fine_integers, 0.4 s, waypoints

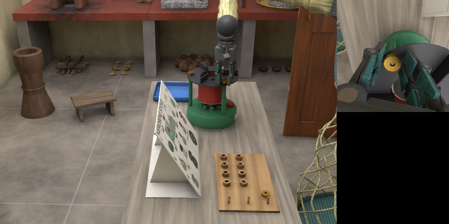R 635 -143 239, 0 0 -100, 84 -54 0, 36. Camera 1159 1412 943, -16 -87 -47, -98 19 -2
63482,-14333,23866,-27528,-15117,61,3568

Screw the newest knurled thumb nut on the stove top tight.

63484,-14332,23859,-27551,-15076,60,0
